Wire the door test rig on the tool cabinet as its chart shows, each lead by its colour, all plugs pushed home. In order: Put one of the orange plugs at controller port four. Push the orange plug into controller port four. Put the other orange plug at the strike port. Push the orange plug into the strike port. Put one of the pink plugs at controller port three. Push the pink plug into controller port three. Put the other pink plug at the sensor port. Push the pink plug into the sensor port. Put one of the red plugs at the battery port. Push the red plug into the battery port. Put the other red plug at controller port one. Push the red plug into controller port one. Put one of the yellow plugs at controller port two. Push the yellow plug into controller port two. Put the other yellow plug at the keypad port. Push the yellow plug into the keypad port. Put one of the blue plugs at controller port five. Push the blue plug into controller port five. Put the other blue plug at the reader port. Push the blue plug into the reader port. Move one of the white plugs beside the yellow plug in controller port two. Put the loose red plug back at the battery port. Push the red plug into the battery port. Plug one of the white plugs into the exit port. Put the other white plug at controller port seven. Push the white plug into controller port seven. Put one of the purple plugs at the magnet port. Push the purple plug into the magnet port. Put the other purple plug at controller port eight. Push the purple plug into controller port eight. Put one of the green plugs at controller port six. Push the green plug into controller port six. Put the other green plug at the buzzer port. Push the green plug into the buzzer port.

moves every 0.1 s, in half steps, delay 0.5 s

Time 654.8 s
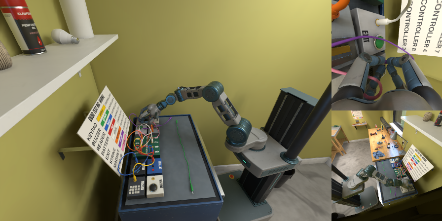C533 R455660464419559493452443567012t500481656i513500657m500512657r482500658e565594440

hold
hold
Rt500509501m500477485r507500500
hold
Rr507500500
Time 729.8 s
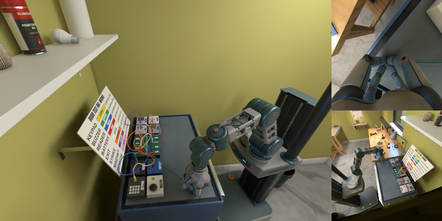C533 R533671346500600500499500600011t500486658i515500658m500515658r484500658e595586376

R500498500t500508496i488500494m500489494r511500494
R500494500i487500493m500488493r512500493
Rt500509495i486500492m500486492r514500492
hold
Rt500511494i484500491m500484491r516500491
Ri483500490m500483490r517500490
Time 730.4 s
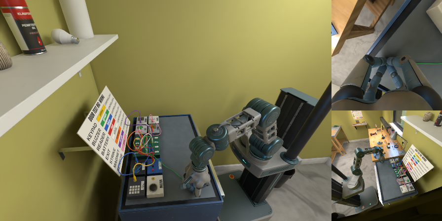C533 R533670346500600500499500600006t500488657i513500657m500513657r487500657e595586376

Rt500512493i482500489m500482489r518500489
R500496500t500513493i480500489m500481489r519500489
R500490500i479500488m500480488r520500488
R499476502499500502500t500515492i478500487m500478487r522500487
R499458502499498502500t500515491i477500485m500477486r523500486
R493442504498492509500
R488436508497484518500t500517490i475500484m500475484r525500484
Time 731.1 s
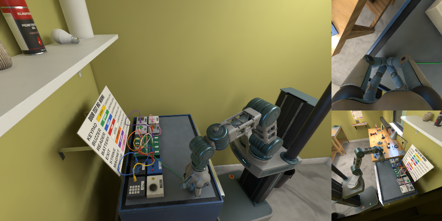C533 R533670346500600500499500600006t500488657i513500657m500513657r487500657e595586376

R482438511495476528500i474500483m500474483r526500483
R478446517496468537500t500518489i473500482m500473482r527500482
R472452518497464542500t500519488i472500481m500472481r528500481
R468456517500464546500t500520488i471500480m500471480r529500480
R463458517504464545500t500520487i470500479m500470479r530500479
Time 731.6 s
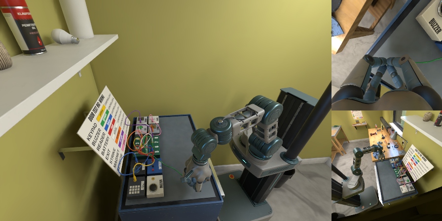C533 R531660346495600499495501600006t500488657i512500657m500513657r487500657e598584377

R455462519509464545500t500521487i469500478m500469478r531500478
R448468521512466544500t500522486i468500477m500468477
R445470520516466543500i467500476m500467476r532500476
R441472519519468545500t500523485i467500475m500467475r533500475
R441472519521470546500t500524484i466500474m500466474r534500474
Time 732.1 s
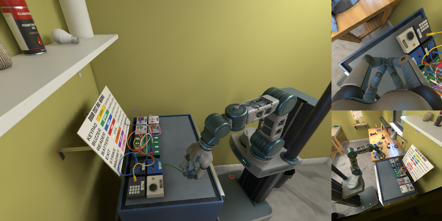C533 R523646350462592489466497594006t500488657i512500657m500513657r487500657e613578384

R441478519523474544500i465500473m500465473r535500473
R443484518522476542500t500525483i464500472m500464472r536500472
R446504513517482537500i463500470m500463471r537500471
R450528506510490528500t500526482m500462470r538500470
R454548498503496520500t500527481i462500468m500461469r538500469e452514484
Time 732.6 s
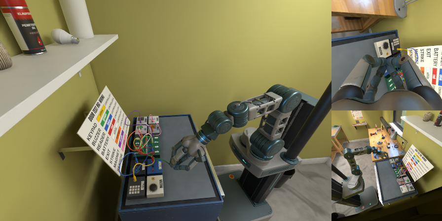C533 R508637355433572483445467577006t500488657i512500657m500513657r487500657e619577387

R462562496499498513500i461500468m500461468r539500468
R472562495498500509500t500528480i460500466m500460466r540500467
R482556497
R491544498499500502500
R498528501
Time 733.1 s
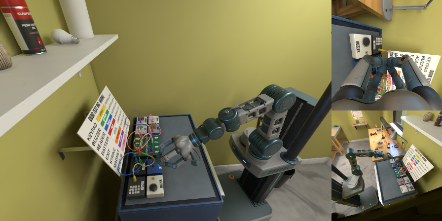C533 R493637357416551480449439561006t500488657i512500657m500513657r487500657e614577388

R500516500
hold
hold
hold
R501500502
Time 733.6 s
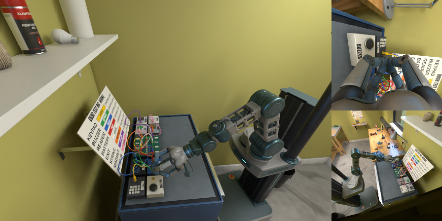C533 R488651356413545480453437561006t500488657i512500657m500513657r487500657e603581384

hold
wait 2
R498504499
R493508498
R487512497
R484514496
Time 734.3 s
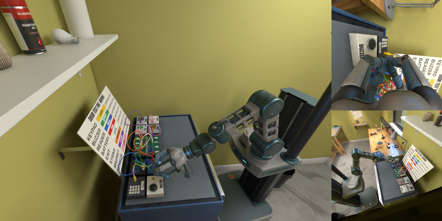C533 R488652357413545480453437561006t500488657i512500657m500513657r487500657e602581384

R487514497
R491510498
R494512500
R496516499
R498516501
R502510499
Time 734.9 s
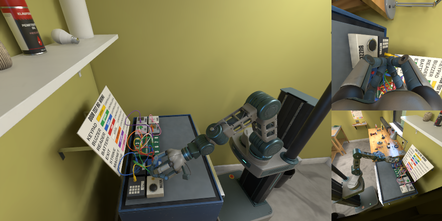C533 R485654356413545480453437561006t500488657i512500657m500513657r487500657e599583383

R504508501
R504508501
R505508503
R504508501
hold
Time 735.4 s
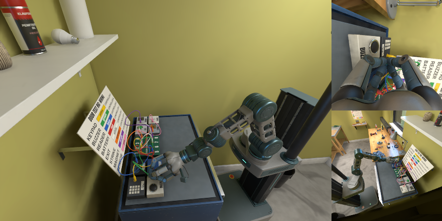C533 R484658355413545480453437561006t500488657i512500657m500513657r487500657e596584383

hold
hold
hold
hold
Rt500492500i473500482m500473482r499500498
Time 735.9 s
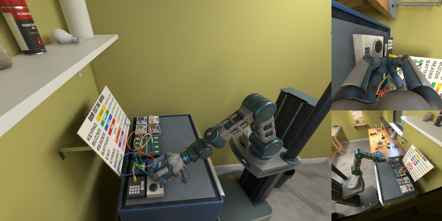C533 R485660356413545480453437562006t500488657i512500657m500513657r487500657e595585383

Rt500489500r493500500
Rt500488499
Rt500493501r492500500
R501502502t500503500r498500500
Rt500506501r501500500
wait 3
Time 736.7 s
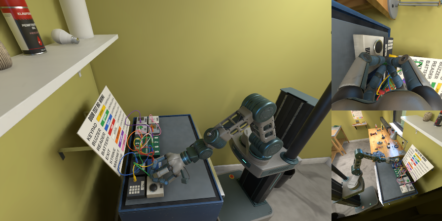C533 R485660356413545480453437562015t500479656i512500657m500513657r483500656e595585383

hold
hold
hold
hold
R502500501499500498500
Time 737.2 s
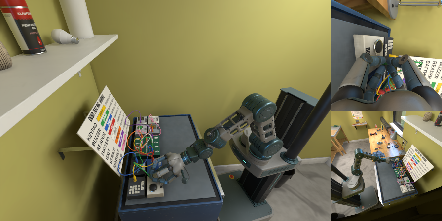C533 R485660356413545480453437562011t500483657i512500657m500513657r482500657e595585383

R505498503
R509496504501500496500
R513494503
R513494503501500496500
R513496503501500496500
R511498503501500496500
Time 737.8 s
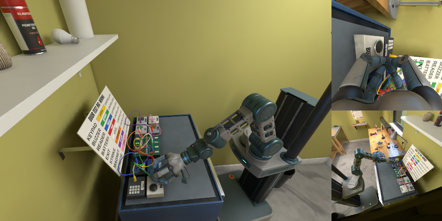C533 R485660356413545479452437562011t500483657i512500657m500513657r482500657e595584383

R509498504
R505498503501500498500
hold
hold
hold
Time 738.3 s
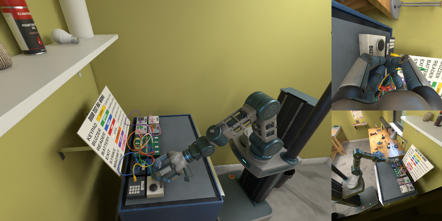C533 R489659356415549480450439561011t500483657i512500657m500513657r482500657e599583383

R500500500
hold
Rt500508500r507500500
hold
Rt500506500r507500500
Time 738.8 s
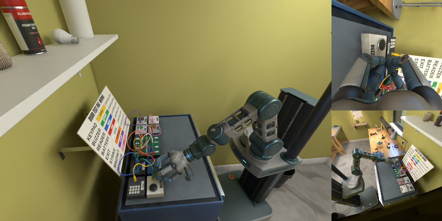C533 R490659357416550480449439561011t500483657i512500657m500513657r482500657e600582384

Ri477500486m500477485r505500501
hold
Rr503500500
hold
hold
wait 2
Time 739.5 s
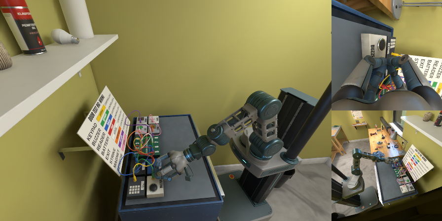C533 R490659357416550480449439561005t500489658i512500657m500513657r488500658e600582384

hold
R500502500
R500504500
R500504500
R500504500
R500504500
R500506500
hold
R500506500
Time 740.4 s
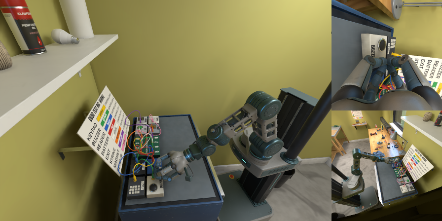C533 R490659357416550480449439561005t500488658i512500657m500513657r488500659e600582384

R498508501
hold
R500510500
hold
R498500501500500500500
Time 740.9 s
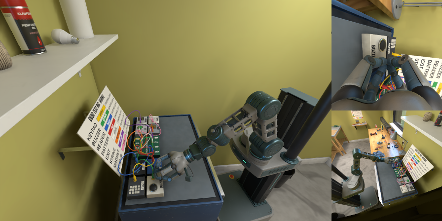C533 R490660357416550480450439561005t500488658i512500657m500513657r488500659e599582384

R498496501
hold
hold
hold
hold
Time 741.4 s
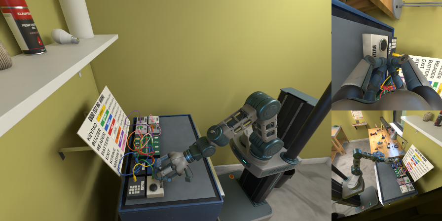C533 R489661357416550480450439561005t500488658i512500657m500513657r488500659e599583383

R501498502500500500500i480500488m500480487r502500499
R502498501t500501500i491500496m500491496r501500500
Rt500499500i501500500m500501500r499500500
Rt500497500i503500500m500503500r497500500
R500498500t500495500i505500500m500505500r495500500
Rt500488499i513500500m500513500r487500499
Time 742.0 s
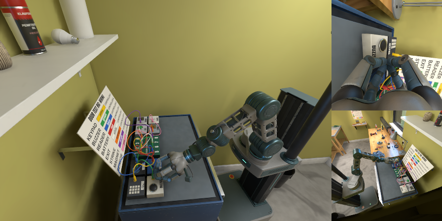C533 R489660357416550480449439561005t500488658i512500657m500513657r488500659e599583384

Ri510500500m500509500r489500499
Rm500507500
hold
hold
hold
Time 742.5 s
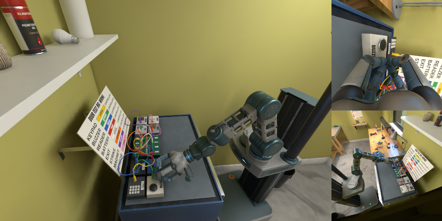C533 R489660357416550480450439561010t500486658i515500657m500515657r486500659e599582384

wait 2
R502496501r501500500
R502490501499500498500
R500488500502500491500
R496490499503500482500
R491494498506500471500
R487492497508500460500
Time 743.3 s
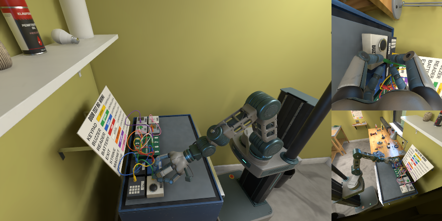C533 R489660357416550480449439561031t500475657i524500657m500525657r475500658e599583384

R481494497511500451500
R479498498512500445500
R481504497511500451500
R484506496508500462500
R491504496504500476500
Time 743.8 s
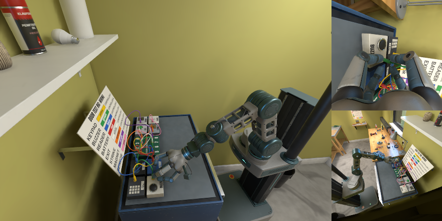C533 R489658357422560482442444559031t500475657i525500657m500525657r476500658e599582384

hold
R501500502
hold
hold
Rt500505500i495500500m500496500r506500500
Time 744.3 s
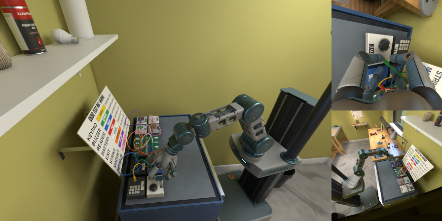C533 R485659356454588489423466555031t500475657i525500657m500525657r476500658e583587384

hold
Rt500505500i495500500m500496500r506500500
Rt500505500i495500500m500496500r506500500
Rt500505500i495500500m500496500r506500500
Rt500505500i495500500m500496500r506500499
